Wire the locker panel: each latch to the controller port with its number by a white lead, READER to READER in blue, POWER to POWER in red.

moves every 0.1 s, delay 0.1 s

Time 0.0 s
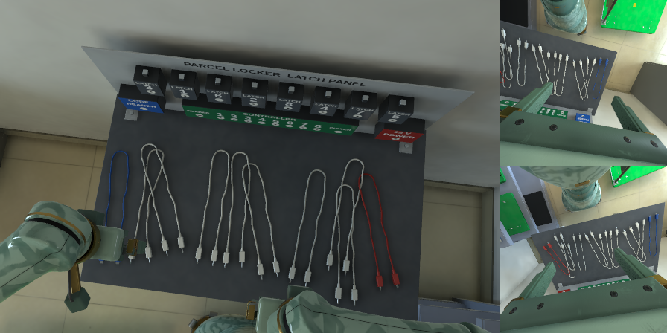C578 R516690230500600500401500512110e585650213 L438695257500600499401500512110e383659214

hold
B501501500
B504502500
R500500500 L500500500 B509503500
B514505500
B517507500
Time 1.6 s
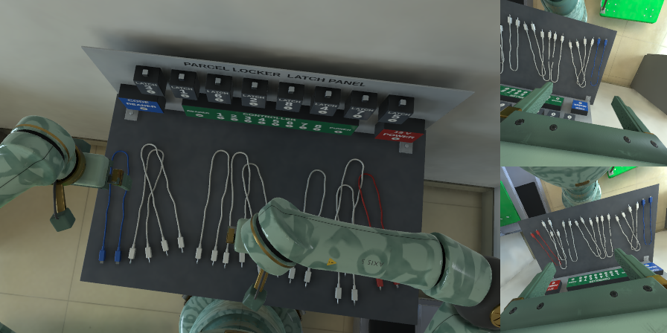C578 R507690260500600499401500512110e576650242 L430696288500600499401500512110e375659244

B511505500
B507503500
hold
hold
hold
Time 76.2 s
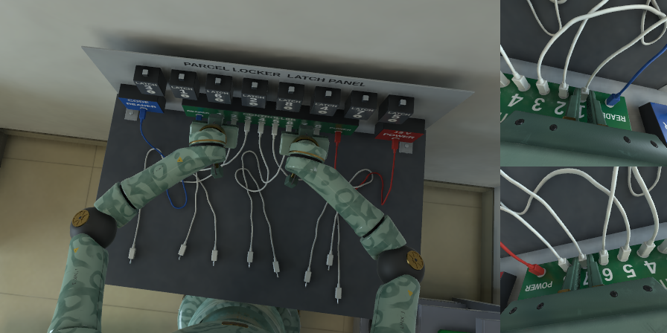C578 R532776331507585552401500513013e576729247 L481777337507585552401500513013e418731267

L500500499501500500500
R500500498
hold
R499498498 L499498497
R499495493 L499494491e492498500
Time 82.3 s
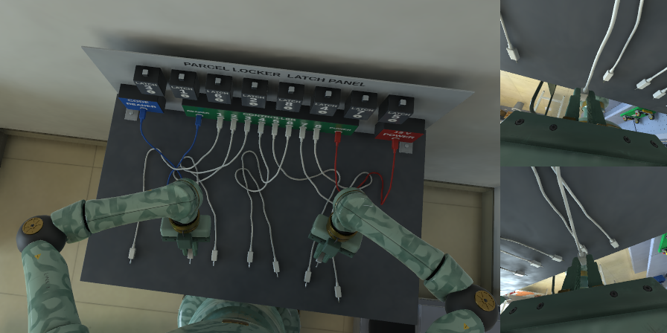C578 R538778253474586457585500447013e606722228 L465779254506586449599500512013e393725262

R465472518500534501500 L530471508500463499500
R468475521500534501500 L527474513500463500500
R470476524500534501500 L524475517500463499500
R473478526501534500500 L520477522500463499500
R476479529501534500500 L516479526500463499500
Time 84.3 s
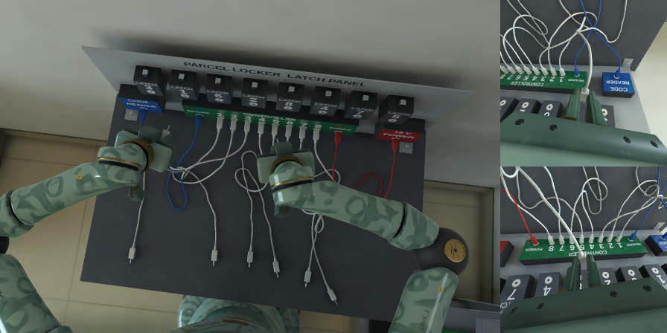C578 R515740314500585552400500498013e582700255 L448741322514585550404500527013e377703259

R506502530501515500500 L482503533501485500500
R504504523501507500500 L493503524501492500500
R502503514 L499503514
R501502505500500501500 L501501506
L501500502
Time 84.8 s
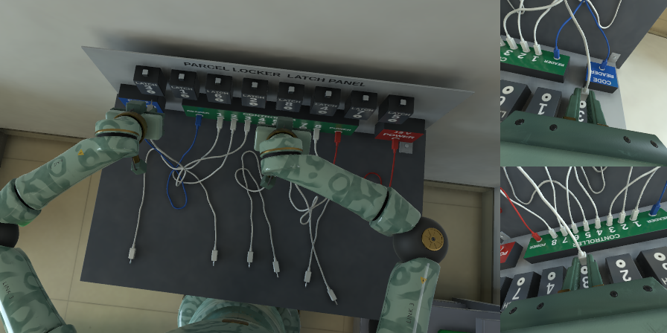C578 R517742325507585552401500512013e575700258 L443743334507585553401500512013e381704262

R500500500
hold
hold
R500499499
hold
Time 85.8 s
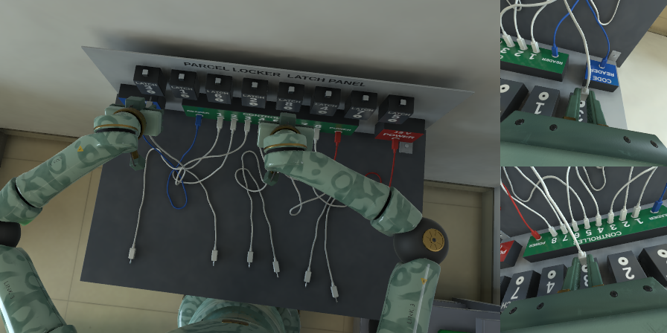C578 R519741328506585552401500512013e576700257 L442744336507585552401500513013e382704262

R501499505 L500499506
R501499506 L500499506
R501500507 L501499507
R501500507501500500500 L501500507501500500500
R501500505 L501500505
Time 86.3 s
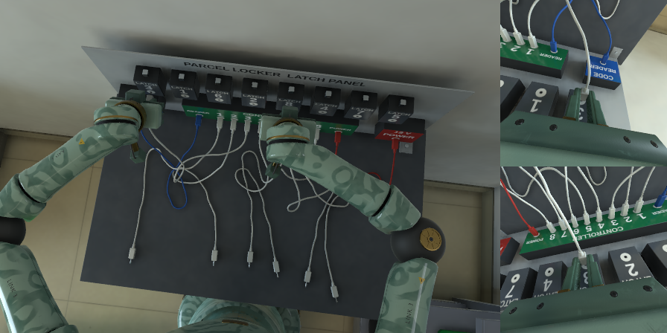C578 R520741331506585552401500512013e574701258 L442744340507585553401500513013e384704264

hold
hold
hold
R501500506 L501501506
R501501510502500499500 L501501510501500500500
R502502511504500499500 L501502511503500500500
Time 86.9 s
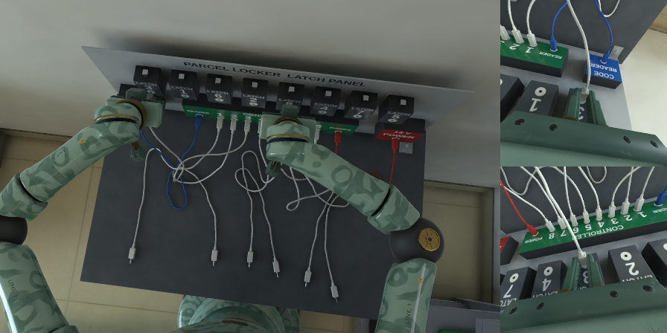C578 R520741332506585553401500512013e573701258 L442744341507585553401500512013e385705265

R502502512505500500500 L501502511505500500500
R502502512502500500500 L501502510502500500500
R502501511498500500500 L501502510498500500500
L501502509
hold
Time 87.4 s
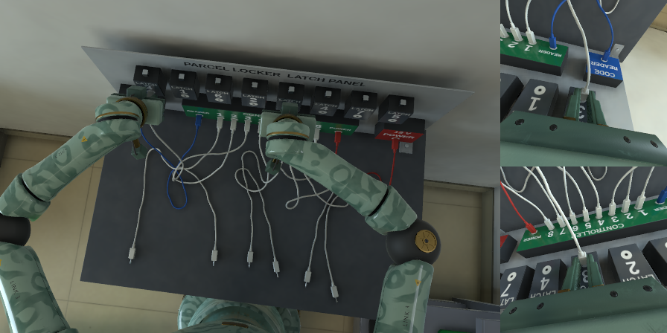C578 R520741333507585552401500512013e572701259 L442743342506585552401499513013e386704265

hold
R501501504 L500501504
R501500500501501500512 L500501500501500499512
R501500499 L500500500
R500500499501500500500 L500500500
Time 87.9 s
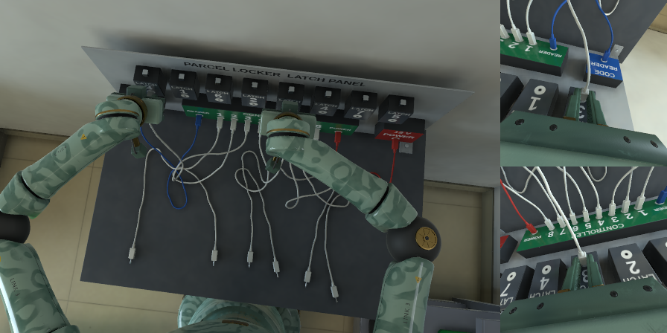C578 R520741333507585552401500513025e573701259 L442744342507585552401500513025e385704265

hold
R499498497 L500498497
R499494492500499500500 L499495492
R498489483500497500500 L499490484500502500500
R494485469500490500500 L503485469500508500500
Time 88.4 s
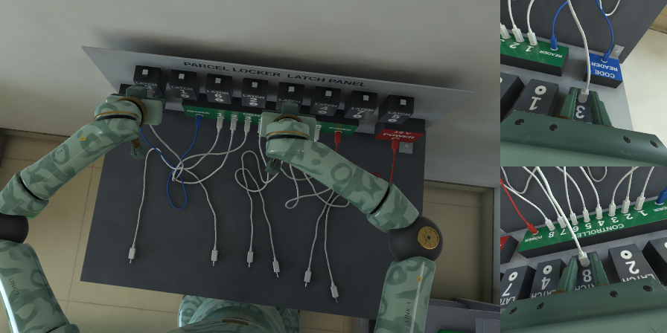C578 R519739329506585553401500511025e575700258 L442742339508585552401500514025e383704263

R490485458500481500500 L509484458500516500500
R486492455500472500500 L522491455500524501500
R483501458499465500500 L536500457500530501500
R483508462499462500500 L545505462499532500500
R483510462499461500500 L549507464499533500500
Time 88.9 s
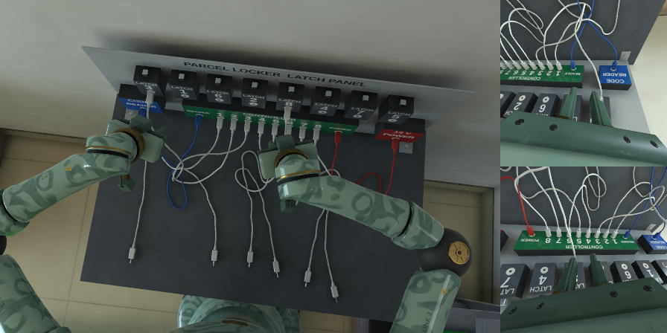C578 R513736309482585550406501465025e589703251 L453738318526585546414499550025e377704258

R484511459499461500500 L551508464499532500500
R487511458499462500500 L551509464499531500500
R491512456499462501500 L551510463500531500500
R494513454499461501500 L549510462500531500500
R499513453499461500500 L545511461500531500500
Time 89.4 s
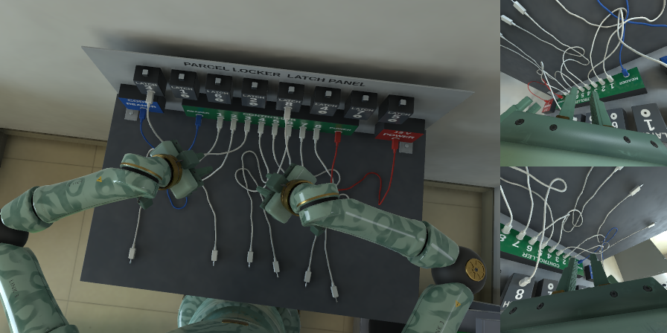C578 R506743285452585522459500409025e597711242 L483743296549585520462499593025e388710265

R504515452499461500500 L543512460500532500500
R509516452499462500500 L539513460499533500500
R514516452499462500500 L536514460499533500500
R520518453499462500500 L531516460500534500500
R524519455499462500500 L525518461500535500500
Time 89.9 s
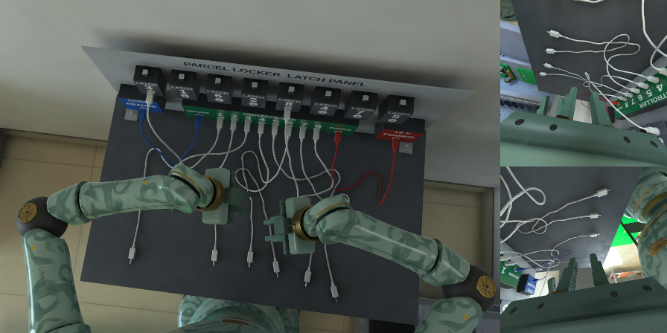C578 R512752259449585486528501404025e604716234 L503751274551585488523500597025e404717270

R529520458499462500500 L518519464500535500500
R534521461499462500500 L512521467500535500500
R537523466499462500500e508508486 L504523471500535500500
R540526470499462500500 L498526474500536500500
R542528475499462499500 L493529480500536500500
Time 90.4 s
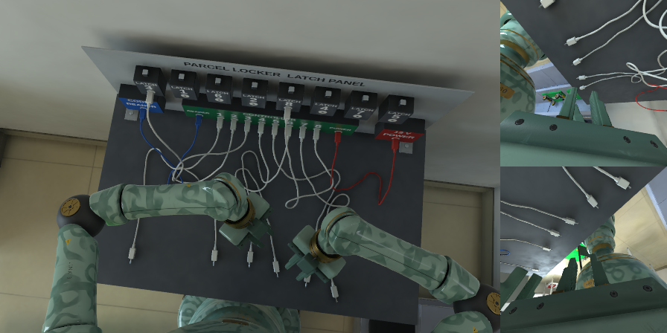C578 R530764239470585456583501445025e609719226 L508763257533585459579500562025e418724271

R544530480499463499500 L489531485500536500500
R541533485499464500500 L485535490500534501500
R537535490500466500500 L484537494500532501500
R529534495500471499500 L487535498500526500500
R519530498500478499500 L492530500500520500500
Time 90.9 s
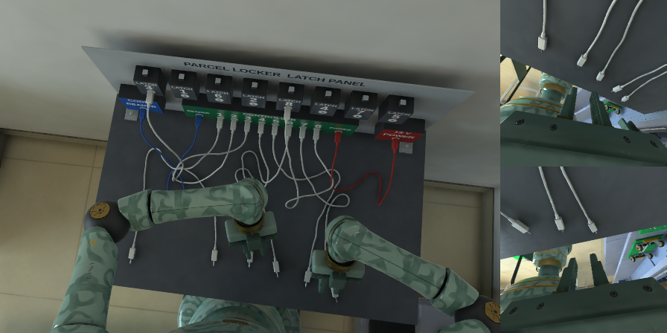C578 R549780232499585447600501500025e609724221 L502780252505585447600500509025e428731268

R510523499500485499500 L495523500501513500500
R504514500501492499500 L498514501501507500500
R501507500501496500500 L499507500
R500503500 L500502500
hold
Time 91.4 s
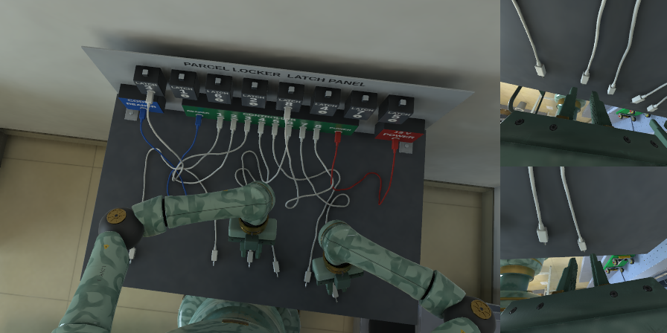C578 R553789232510585448598500520025e607728221 L500789252496585447600500492025e432734266

hold
hold
R500505498 L499505499501500500500
R501511496500501499500 L499511498
R501516496 L499516497501501500500
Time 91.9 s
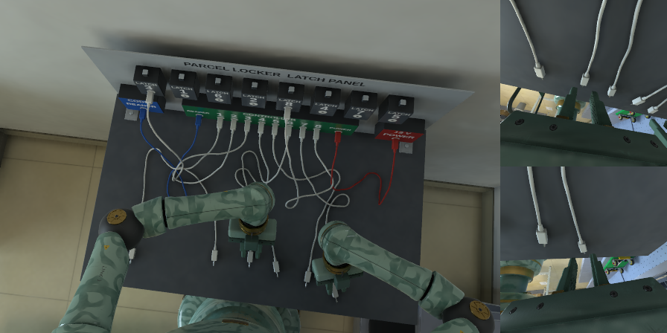C578 R553792231510585448598500519025e606730220 L500793252496585448600500492025e432735265

R501518497500501500500 L499519497
R501517498 L499517499
R500514499 L500514499
R500508500 L500508500
R500503500
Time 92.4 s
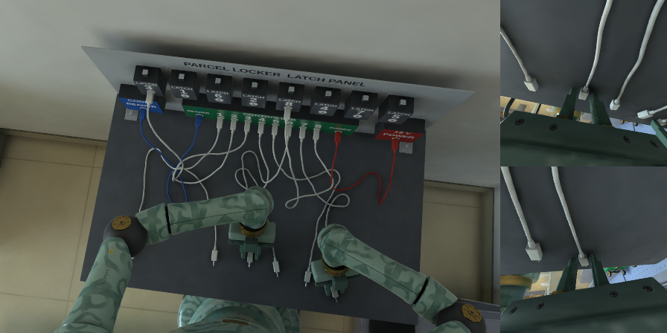C578 R553800231510585448598500518025e605734218 L499800251495585448600500491025e433739262

R500501500
hold
R500501500500500500475 L500500500500500500475
hold
hold
hold
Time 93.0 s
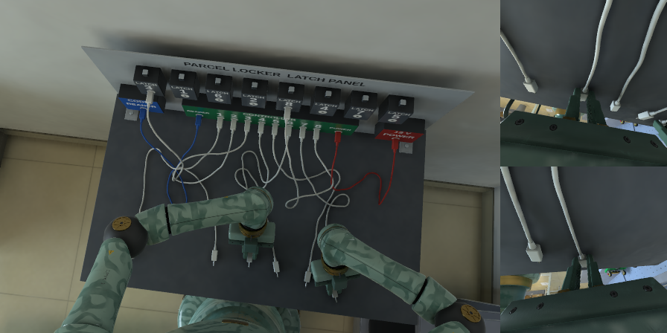C578 R553800231509585447598501518013e604734218 L499800252495586448600500491013e433739262

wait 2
R500492500501501499500 L501492499501499500500
R498481499501504499500 L502482499501496500500
R490467499500514500500e509485501 L506468499500489500500
R483458499500524500500 L510459500499480500500e487487509
R478458503500531500500 L514458502499473499500
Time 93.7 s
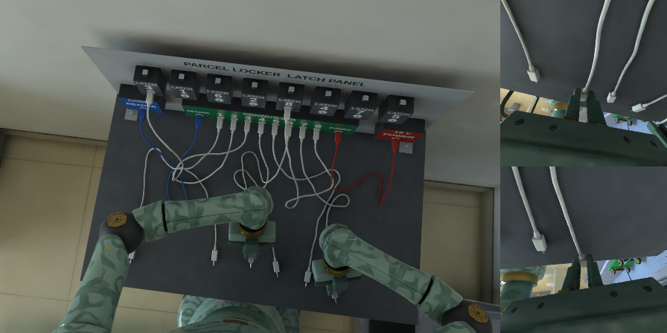C578 R549787231500585448600500499013e608728218 L502787251504586449600500508013e429734266

R474463507499536501500 L517462505500468499500
R473468513499537501500 L517467509500466500500
R475471517500538500500 L516471513499466500500
R477474523500538500500 L514473518499466499500
R479476527500538501500 L511475522500465499500
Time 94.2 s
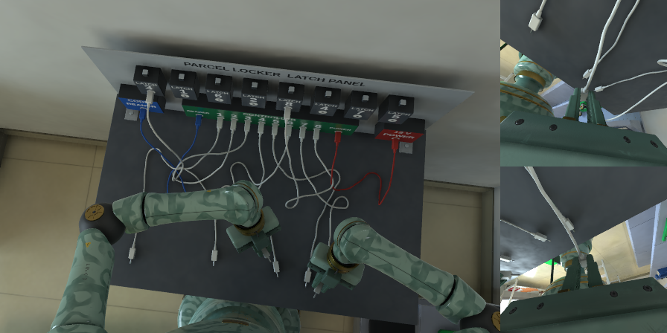C578 R537771237469585458580499440013e613721217 L510771256531586459580500560013e421728269

R483478532501538501500 L508477524500465499500
R486479535501538500500 L505478527500466499500
R491480537500537500500 L502480530500466500500
R495481540501538500500 L499480532500466500500e490491502
R499482541501538500500 L494481533500466499500
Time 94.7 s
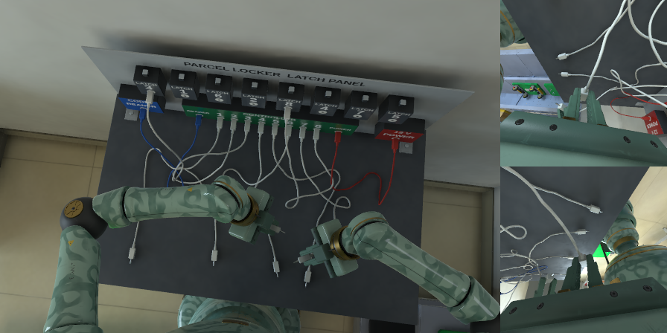C578 R530758258448585492515500401013e615716217 L513758273551586489521500598013e414723271

R502482542501537500500 L491482533501466499500
R507483542501537500500 L487483534500466500500
R511483542501538500500 L484483534500465500500
R515484541501538500500 L480484534500465500500
R518485539501538500500 L477485533500466500500
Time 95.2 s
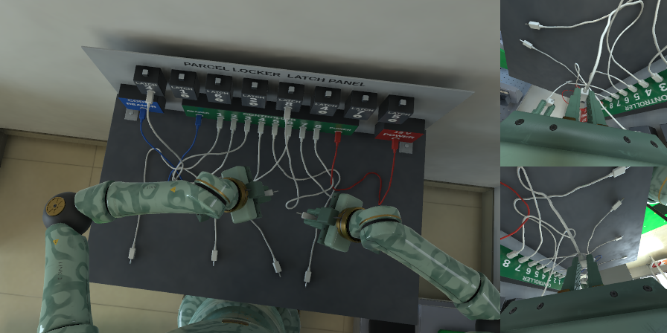C578 R533750279453585525453500412013e615712220 L507750290549585519463500593013e409715272

R521485538501538500500 L474485532501466500500
R524486536500538499500 L472486532501466500500
R526488534500538499500 L470488531500466499500
R528489533501538499500 L468489531500466499500
R528491533501536499500 L470491533500468500500
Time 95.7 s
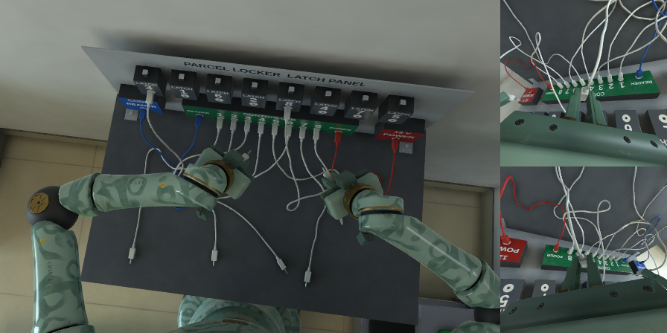C578 R546742299481585549407499464013e611708227 L492743308528585545415500553013e405706274

R526494534500534499500 L473495535500470500500
R521499535500526499500 L481500535500477500500
R514503534500517499500 L490503532501486500500
R508504525500509499500 L497503523501493500500
R503503514 L500502513
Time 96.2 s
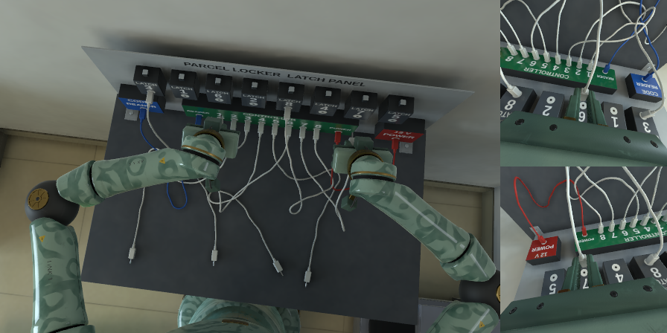C578 R557741318506585552401500512013e603707238 L482743327507585552401500513013e410704276

R501502506 L501501505
R500501502500500500500
R500500500
hold
hold
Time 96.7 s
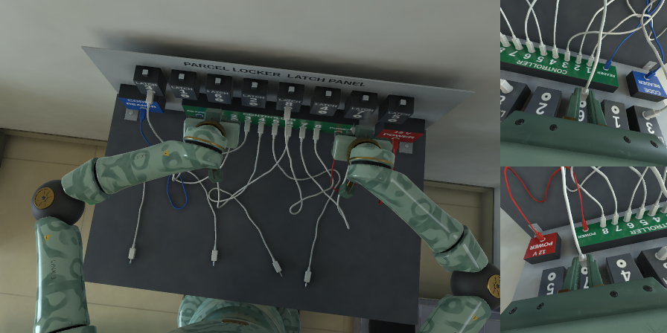C578 R557742320507585552401500513013e602707239 L482743329507585553401500513013e410704276

hold
R503500502501500500500 L498501503
R505500505 L496502507
R505500506 L497501508
R502499506 L499499506
R501499506 L500499505
R501499506 L501499506
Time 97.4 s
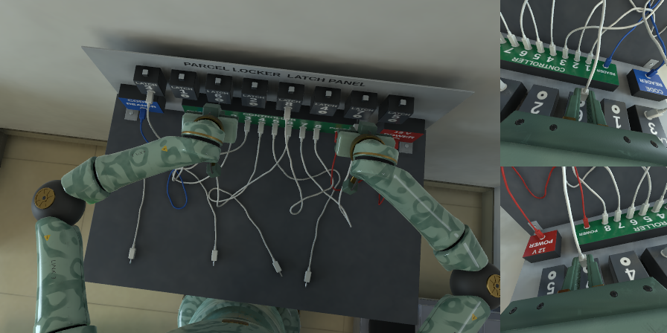C578 R559742324507585553401500513013e602707239 L481744332507585553401500513013e411704276

R501500507 L501500507
R501500508501500500500 L501500508
R501500506 L501500506501500500500
hold
hold
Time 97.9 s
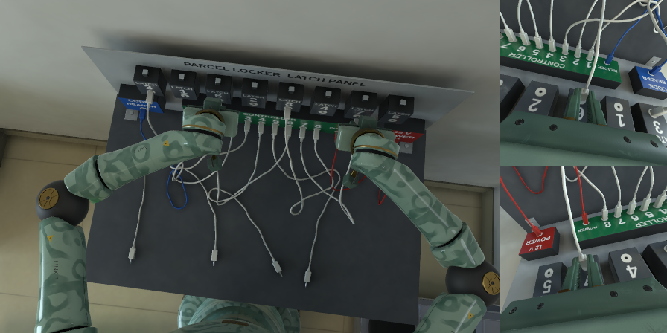C578 R559742326507584553401500513013e600707240 L482744335507585553401500512013e413705276

R501501506 L501501506
R501501511502500500500 L501501510501500500500
R501502512504500499500 L501502511503500500500
R502502512505500499500 L502502512505500500500
R501502509501500500500 L501502510502500500500
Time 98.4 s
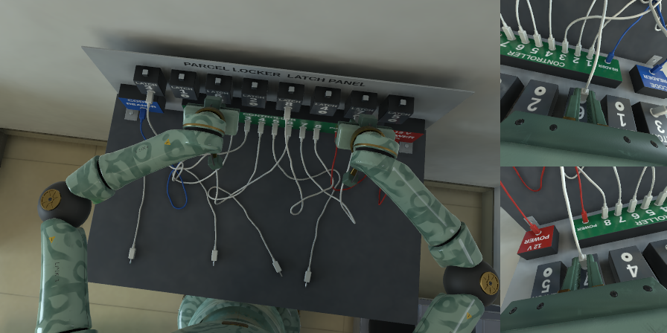C578 R559742327507583555401500513013e600708241 L482744336506584554401499512013e414705276

R501501509498500501500 L501501510498500499500
R501501509498500501500
R501501509500500500500
L501502509502500500500
hold
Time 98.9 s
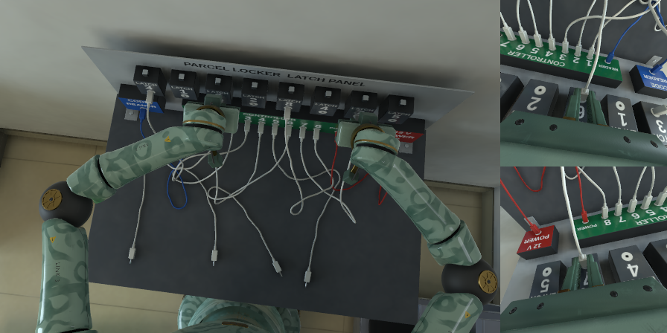C578 R559742328507585552401500513013e599707242 L482743336506585552401499513013e414704276

R501501508 L501502508
R501501504 L501501504
R500500500501500500512 L500500501501500499512
R500500499 L500500500
L500500499501500500500
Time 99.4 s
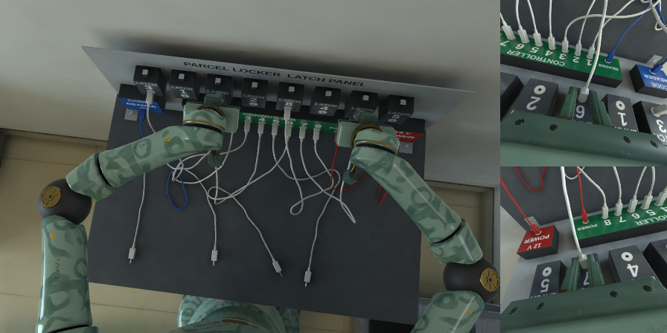C578 R560742328507585553401500513025e600707242 L482744337507585552401500512025e413704276

hold
R500498497 L500498497
R499494492 L499495493
R496489483500497500500 L498491485500502500500
R489485470500489500500 L498486472500507500500
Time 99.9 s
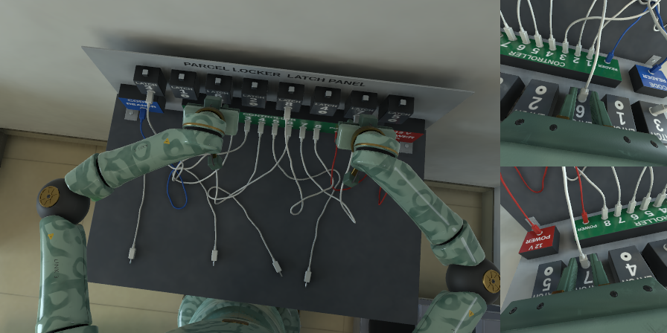C578 R559740324506585553401500511025e602706240 L482742333507585552401500514025e411704276

R481485460500480500500 L497484461500513500500
R470492459500472500500 L499490458500522500500
R459500463499466500500 L500498460500529500500
R452505468499464500500 L501505464499532500500
R449507469499463501500 L501507466499533501500
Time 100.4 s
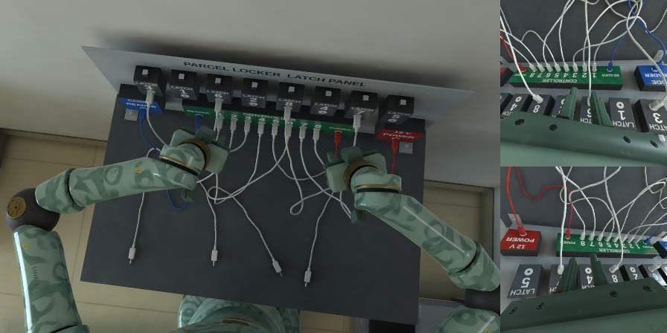C578 R541737304479584549409501459025e608707233 L481738313528585545416500554025e396705271

R448508467499463501500 L500508466499533501500
R448509465499463500500 L498509465499534500500
R450510464499464500500 L495510465500533500500
R452511463499464500500 L493511464500533500500
R457510461500464501500 L490512463499533500500
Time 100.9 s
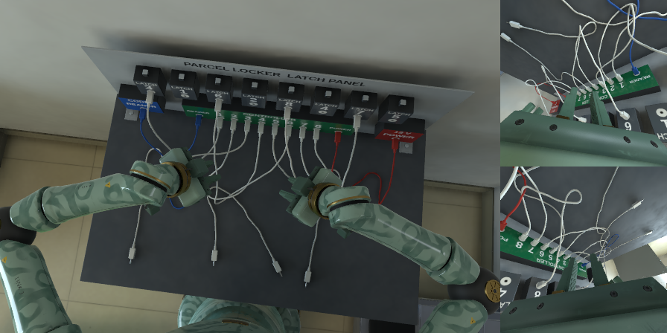C578 R511743284451585521461501408025e601713238 L478744292550585517469499595025e384711262

R462511460500463501500 L487512463499532500500
R467512460499463500500e479516511 L483513464499532500500
R471513460499463500500 L480514464499533501500
R477515460499462500500 L476515465500532501500
R484516461500462500500 L473516466500532500500
